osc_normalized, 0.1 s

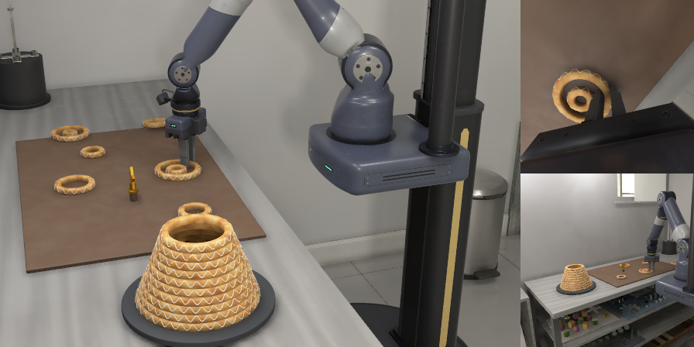R 453 -124 22, 0 0 -100, -70 -71 0, 15. Base. Camera 808 1578 725, -28 -88 -39, -95 30 0

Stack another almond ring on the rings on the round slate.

[-0.002, -0.002, 0.033, 0.000, 0.000, 0.000, 1.00, 0.000, 0.000, 0.000]
